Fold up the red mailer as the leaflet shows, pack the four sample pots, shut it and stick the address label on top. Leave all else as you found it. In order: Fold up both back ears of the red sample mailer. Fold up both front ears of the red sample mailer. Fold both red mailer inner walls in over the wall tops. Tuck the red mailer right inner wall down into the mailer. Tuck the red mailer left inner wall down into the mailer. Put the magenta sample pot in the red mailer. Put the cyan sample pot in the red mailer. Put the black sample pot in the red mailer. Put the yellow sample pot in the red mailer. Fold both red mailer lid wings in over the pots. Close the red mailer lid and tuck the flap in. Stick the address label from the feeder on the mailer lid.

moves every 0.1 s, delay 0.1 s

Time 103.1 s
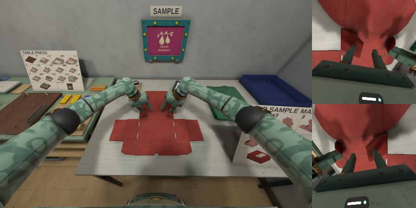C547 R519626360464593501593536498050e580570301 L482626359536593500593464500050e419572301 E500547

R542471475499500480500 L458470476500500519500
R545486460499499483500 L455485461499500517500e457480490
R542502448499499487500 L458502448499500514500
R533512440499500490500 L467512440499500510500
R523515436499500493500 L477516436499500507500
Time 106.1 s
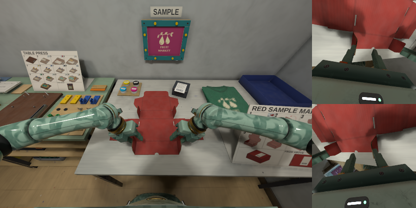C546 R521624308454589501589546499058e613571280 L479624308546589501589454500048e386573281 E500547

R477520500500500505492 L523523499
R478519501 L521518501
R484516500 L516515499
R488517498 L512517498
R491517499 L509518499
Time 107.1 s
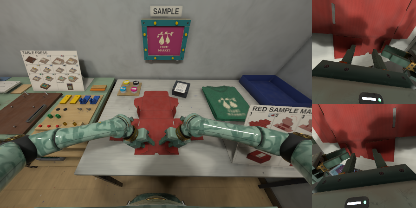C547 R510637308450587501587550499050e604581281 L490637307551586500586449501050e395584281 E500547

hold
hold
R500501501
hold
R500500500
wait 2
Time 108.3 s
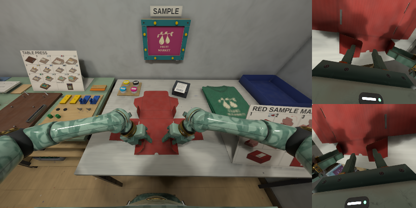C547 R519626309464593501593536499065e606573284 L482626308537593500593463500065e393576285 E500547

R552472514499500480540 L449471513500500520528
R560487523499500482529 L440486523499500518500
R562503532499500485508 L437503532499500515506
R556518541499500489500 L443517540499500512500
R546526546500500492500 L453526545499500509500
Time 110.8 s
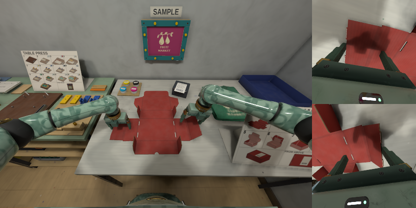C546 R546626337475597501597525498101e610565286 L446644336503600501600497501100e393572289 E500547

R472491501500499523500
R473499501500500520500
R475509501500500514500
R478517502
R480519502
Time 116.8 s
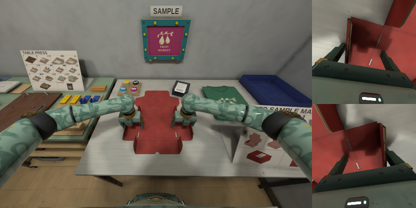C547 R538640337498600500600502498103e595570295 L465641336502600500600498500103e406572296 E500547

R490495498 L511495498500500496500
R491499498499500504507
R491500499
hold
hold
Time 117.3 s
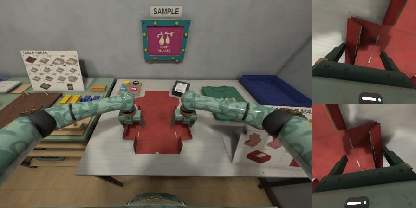C547 R537640337499600500600501498103e595569295 L466640336502600500600498500103e406571296 E500547

hold
R488488498 L513488498
R484476498 L516476498
R478473499 L522473499
R473477499500499504500 L527476499
R468481499500499506500 L533480499500501493500
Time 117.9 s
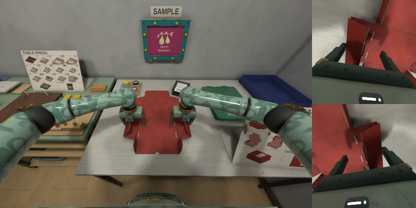C547 R532631337498600500600502497102e592564299 L470631336502600500600498501101e409565300 E500547

R469485500500499509500 L532486500500501491500
R494495500500499506500 L506495500500501494500
R525501499500500501500 L476502500500500499510
R536490499500500498500 L464491499500500502500
R532475498500500497500 L469474498500501503492
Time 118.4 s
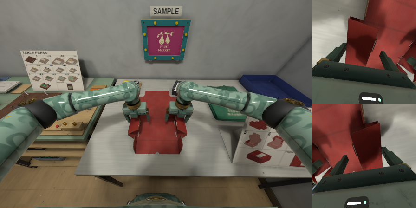C547 R532625337494600500600506498100e596561297 L471625336506600500600494501110e404562298 E500547

R520469491 L485459499501506501500
R509469483499500499481 L502452500502513499500e496478503
R501476474498500499500 L520465499503524498500e508490507
R497485467497500499462 L533485498504534497500e518504509
R494493463495499499500 L538496498504539496500
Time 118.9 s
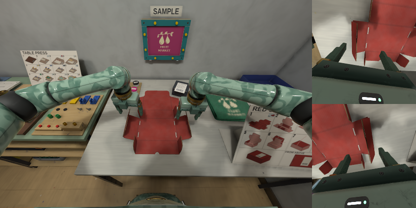C547 R538611328497600499600503498067e604552294 L471607336507600503596494473099e404556301 E500547

R492497461494499499479 L538498498505539496500
R491501461495500499500 L538499497505538496500
R491502461495500499478 L538500497505539496500
R491503461495500499500 L538500497506539496500
R491506462495500499483 L538502497506538496500
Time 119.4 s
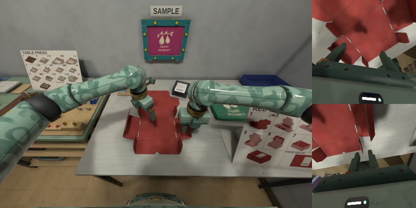C547 R533611306499600490600501498017e604550294 L494606334518598503545494411099e418562304 E500547

R492513466495500499500 L535513496505536496500e528523498
R493521472496500499500 L531528497504532496500
R495528483497500500500 L519545498503520497500
R498533493 L508556498502508499500
R499530498 L501552499
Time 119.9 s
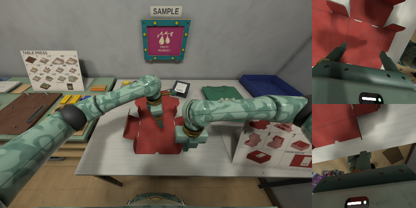C547 R530624294500599484600500498000e601559294 L507624333524597499500499400099e430578300 E500547

R500522499 L499539499
R500512500 L499523499
R499504500 L499508499
L499502500
R500500500
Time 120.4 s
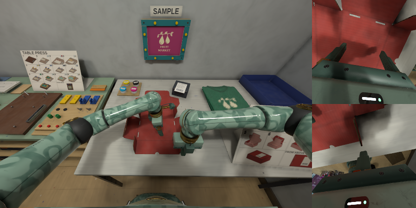C547 R530631294500599484600500498000e601563293 L507636333525597500500500400099e431583297 E500547

hold
hold
R502499497 L499511498500501500500
R503499495 L498521498
R501501495 L498522498
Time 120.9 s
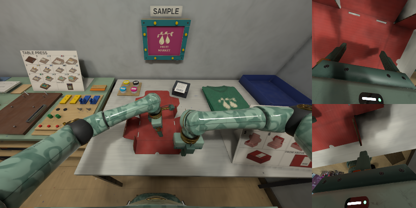C547 R531630293500599484600500498000e601563293 L507641333524597499499500400099e431585296 E500547

R499502495 L499515499
R499502495 L499509499
R499503495 L499507497
R499504496 L498507494
R499504497 L498507490
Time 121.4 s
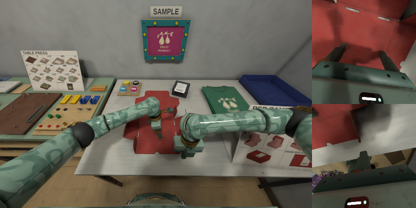C547 R530632290500599484600500498000e601565293 L506643332525597499499500400099e431587295 E500547

R500503498 L498507489
R500503499 L498507490
hold
hold
hold
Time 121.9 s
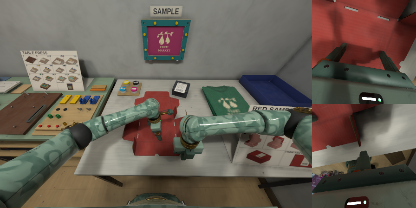C547 R530633290500599484600500498000e601566292 L506643330525597499499500400099e429587294 E500547

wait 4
R500503505 L499508498
R501506509
R501505509500499500500 L499509499
R500500508 L499510500
R500492510
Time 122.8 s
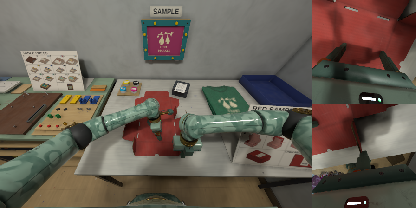C547 R531635294500599484600500499000e601566293 L506643330525597499499499400099e430587295 E500547

R500486516
R500483522
R500482528
R500485534
R500490537e493495506
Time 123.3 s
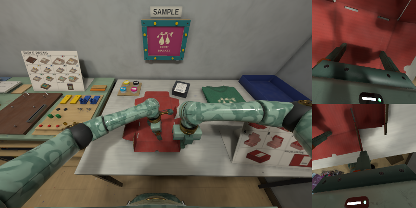C546 R530625307500599483600500499000e599559297 L506643331525597499500500400099e430587295 E500547

R500499538
R500506535
R501509526
R501509514
R501499497
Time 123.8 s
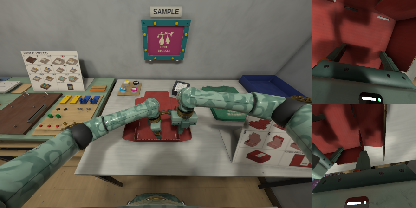C547 R530626319500599484600500499000e595560299 L506643330525597499499499400099e430587295 E500547

R501487484501500500500
R501474493502500500500
R501469512503500499500
R501479538505500499500
R501494559508500500500
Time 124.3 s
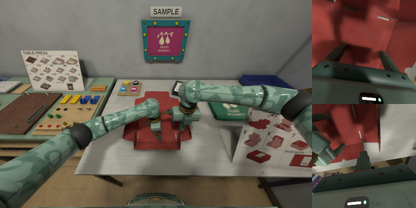C547 R531614326500600491600500499000e596552300 L506643330525597499499499400099e430587295 E500547

R500501568510500500500
R501503570511500500500
R501504570511500500500
R501506568511500500500
R500515564511500500500
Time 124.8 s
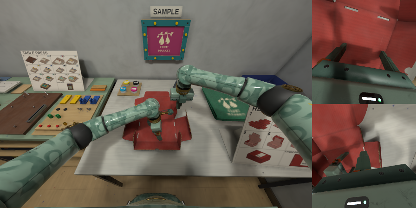C547 R531616359500600507600500499000e582555305 L506643330525597499499499400099e430587295 E500547

R500526555510500500500
R501537532507500500500
R501541511
R500533500
R499519495
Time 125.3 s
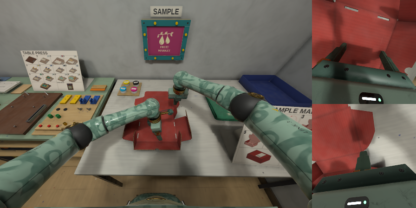C547 R532633374500599515600500499000e570565306 L506643330525597499500499400099e430587295 E500547

R500502490502500500500
R500490485504500500500
R500484480505500500500
R500485475504500500500
R499488471504500500500
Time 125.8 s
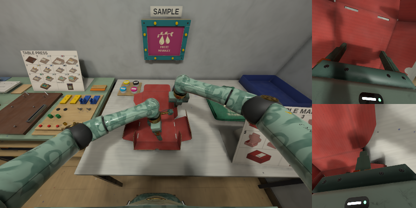C547 R532627365501597524600500498000e583563303 L506643330525597499499499400099e430587294 E500547

R499493468504500500500
R499500468503500500500
R499505469503500500500
R499510472503500500500
R500514477502500500500
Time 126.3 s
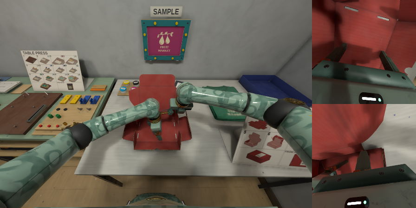C547 R531625350500594534600500498000e594563298 L506643330525597499500499400099e430587295 E500547

R500512486501500500500
R500509496
hold
hold
L499494499501500501493
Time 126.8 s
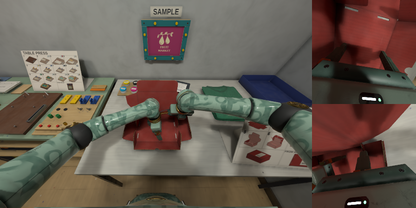C547 R531626346500594535600500498000e595564297 L506643330525597499500499400099e430587295 E500547

L500476499501500501480
L502453500
L499442498500500500488
L488444494500500502500
L474453488499500505495
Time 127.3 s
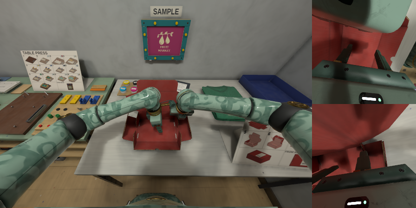C547 R530626346500594535600500498000e595564297 L504620328523597501500501400067e424576301 E500547

L457472482499500509500
L445491477499500511495
L439502475499500512500e458488489
L442508477499500512500e462493486
L460518484499500509500e475502487
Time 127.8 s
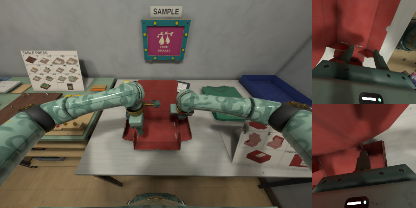C547 R531626346500594535600500498000e596564297 L474616316504600501500501400057e404567297 E500547

L480526492499500505500e490512489
L492521500499501503500
L497510507
L499504515
L500501521
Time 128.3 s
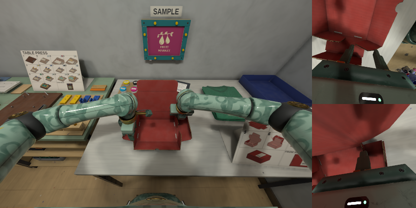C547 R531626346500594535600500498000e595564297 L471623318500600500499500400057e402571295 E500547

L500502523
L500505523
L499508522
L499510521
L499511517
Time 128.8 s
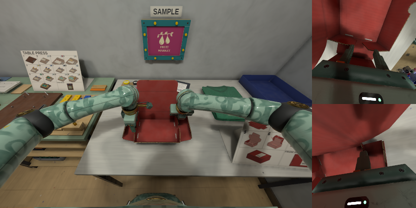C547 R530626346500594535600500498000e595564297 L471625331501600499499499400057e406571297 E500547

L500511512
L500510506
L500509502
hold
hold
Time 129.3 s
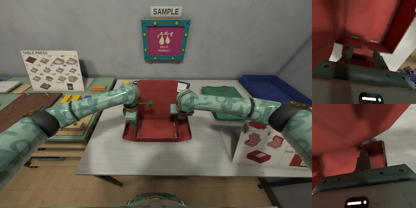C547 R530626346500594535600500498000e595564297 L471626333501600500499500400056e408572297 E500547

R501493502 L499509499
R501479500498500500540 L499510499501500501487
R499465490492499502540 L499512498
R501462479486498504540 L500512498500500500500
R515472475484498506540
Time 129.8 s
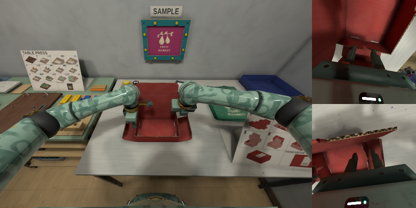C547 R532612340495597522600505500064e598556298 L471627333501600501499501400042e408573297 E500547

R528491477485499507540
R523518486491499506532
R511541495496499504500
R502547499
R499543500500500502500
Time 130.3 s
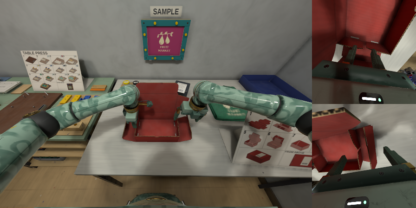C547 R539624334488599511599512500110e607562290 L471627333501600501499501400042e408573297 E500547

R497537500500500503500
R495529500
R489515501500500502500
R482501501501500504500
R480485501501499510500
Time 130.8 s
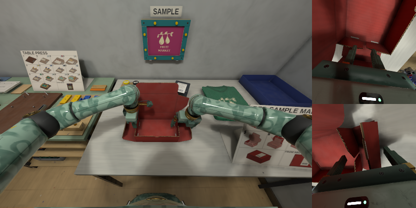C547 R534636334482598511598518500110e603569289 L471627333500600501499501400042e408573297 E500547

R481473500500498517500
R480468499500497523500
R479469499500497526500
R482475500500497525500
R486483500500498521484
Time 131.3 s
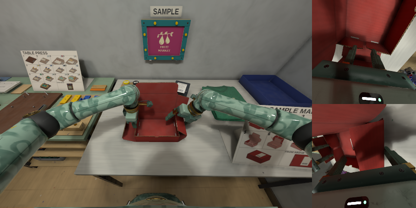C547 R524621334445583509583555505110e610570283 L471627333500600501499501400042e408573297 E500547

R495492501500499515500
R502500501500499508481
R506505501500500503500
R506507501500500501487
R504505501
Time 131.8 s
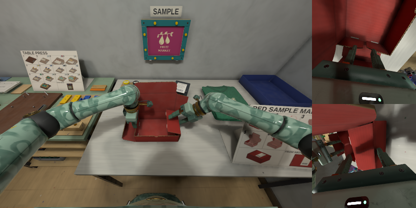C547 R525621334433574509575566506062e612573279 L471627333501600501499501400042e408573297 E500547

R501503501500500497500
R500510500499502483500
R500518500499503468488
R501523502502504462500
R501524503506505464488
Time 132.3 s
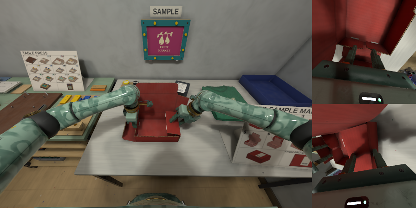C547 R526628334466593511594534503050e604568289 L471627333501600501499501400042e408573297 E500547

R503524503508505472500
R504524502507504480493
R504524501506502487500
R504524501505501493500
R504517500503501495500
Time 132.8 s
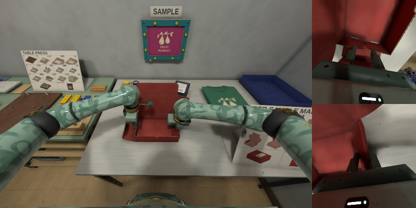C547 R527639335499597524600501499032e593571295 L471627333501600501499501400042e408573297 E500547

R505512500501501495468
R509506501500501495500
R509503501499500495500 L498510499
R509502501500500494500
R508501501
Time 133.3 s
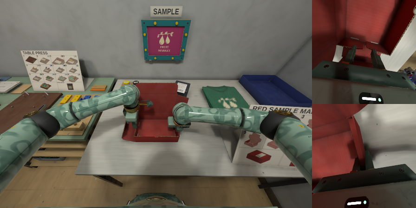C547 R529641335503597525600497499009e593571295 L471627333501600501499501400043e408573297 E500547

hold
hold
hold
R507501501504500496510
R507499501511500497500
